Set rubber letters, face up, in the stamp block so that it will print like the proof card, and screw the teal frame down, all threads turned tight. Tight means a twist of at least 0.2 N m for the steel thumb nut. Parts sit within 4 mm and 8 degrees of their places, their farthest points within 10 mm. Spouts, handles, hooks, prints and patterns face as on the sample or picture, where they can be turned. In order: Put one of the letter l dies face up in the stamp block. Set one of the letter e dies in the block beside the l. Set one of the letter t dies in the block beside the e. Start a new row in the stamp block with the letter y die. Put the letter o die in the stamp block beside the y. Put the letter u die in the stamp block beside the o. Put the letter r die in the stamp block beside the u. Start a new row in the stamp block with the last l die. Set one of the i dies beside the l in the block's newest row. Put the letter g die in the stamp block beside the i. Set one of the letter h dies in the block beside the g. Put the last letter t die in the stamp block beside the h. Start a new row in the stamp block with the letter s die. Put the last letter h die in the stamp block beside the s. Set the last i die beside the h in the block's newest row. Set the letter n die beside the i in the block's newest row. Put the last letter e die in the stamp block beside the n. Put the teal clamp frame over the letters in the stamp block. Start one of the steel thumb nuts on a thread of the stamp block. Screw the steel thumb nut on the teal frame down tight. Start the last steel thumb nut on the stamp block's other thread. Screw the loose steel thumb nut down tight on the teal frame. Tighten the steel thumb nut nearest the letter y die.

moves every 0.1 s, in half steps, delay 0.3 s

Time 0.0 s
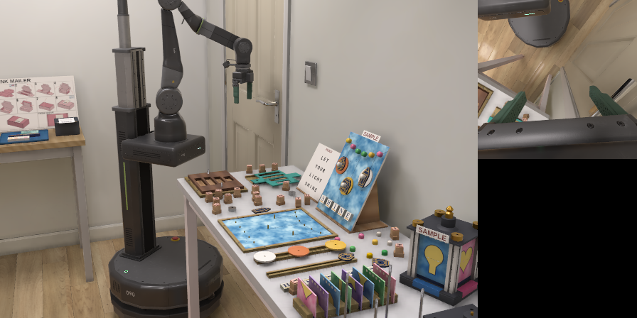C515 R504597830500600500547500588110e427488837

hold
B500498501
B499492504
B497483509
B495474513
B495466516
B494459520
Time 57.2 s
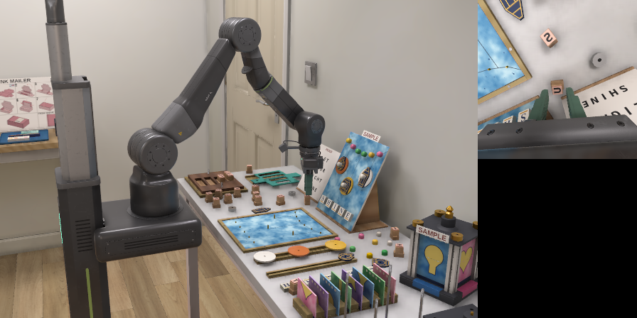C515 R557648671500600500501500600030e501517659

R497508499
hold
hold
R499500498502500499470
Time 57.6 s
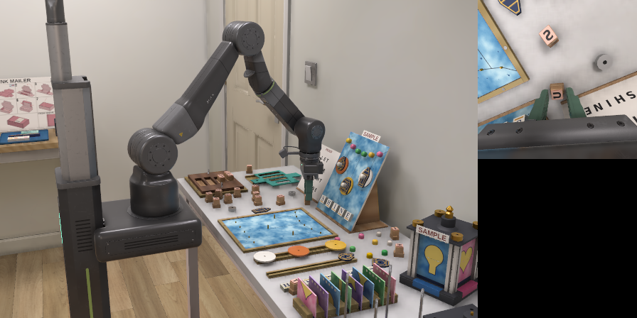C515 R557652671500600500501500600030e503519660

hold
R499498498500500500500
hold
hold
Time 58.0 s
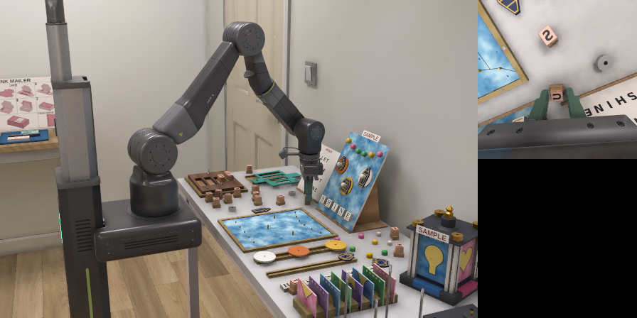C515 R557652671500600500501500600030e503519660

hold
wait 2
R497490499
R497476499
R498456501
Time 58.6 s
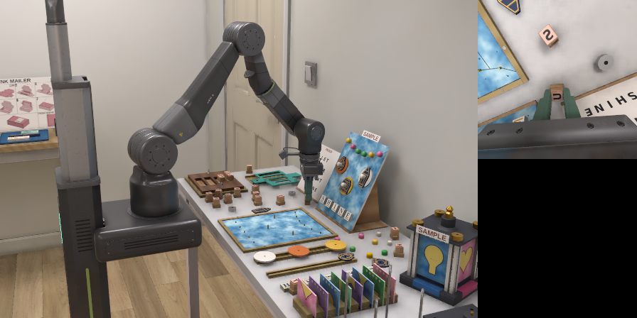C515 R557652671500600500501500600019e503519660

R496440502500498500500
R481440510500486500500
R461448525500474500500
R437466543500456500500
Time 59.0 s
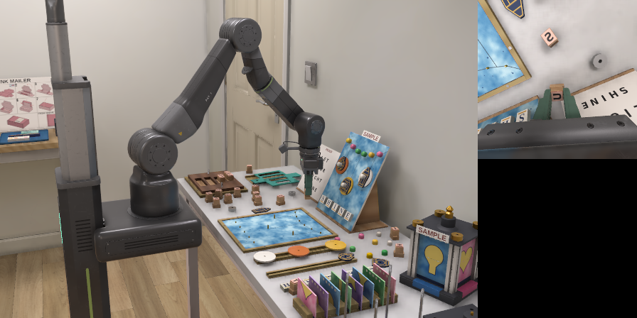C515 R557642671500600500499500600019e498514657

R415482557500440500500
R402494566500430500500
R395498570500426500500
R393498571501426502500
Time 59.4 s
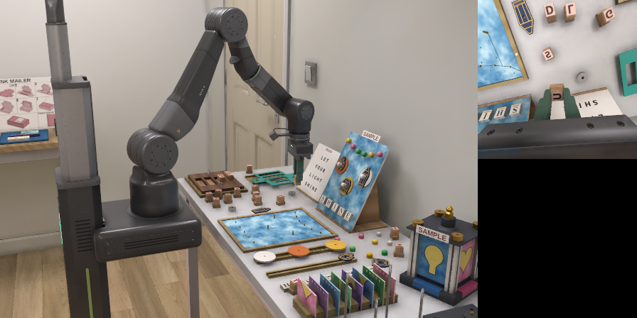C515 R541636682500600500462500592019e487507659

R396498572501426502500
R396500572501424502500
R395498570501424502500
R395498570501426502500
